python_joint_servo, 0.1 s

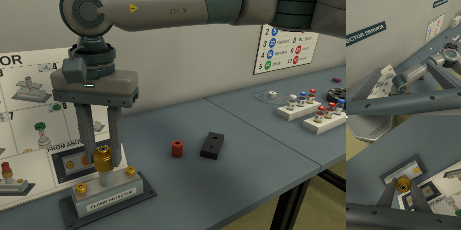R joints 94 12 -95 86 -86 85 -63, 627 18 107, 0 0 -100, 68 73 0, 38. L joints 108 30 -45 110 -93 92 45, 555 41 590, 60 -58 -55, -67 -74 6, 128. Torso joints 696. Camera 238 143 402, 72 -52 -46, -57 -82 3
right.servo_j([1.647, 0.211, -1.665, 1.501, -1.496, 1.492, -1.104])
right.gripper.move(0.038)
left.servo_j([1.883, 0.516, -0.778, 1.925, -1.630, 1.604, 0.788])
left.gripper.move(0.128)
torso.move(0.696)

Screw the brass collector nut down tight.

right.servo_j([1.654, 0.208, -1.677, 1.499, -1.489, 1.485, -0.476])
right.gripper.move(0.000)
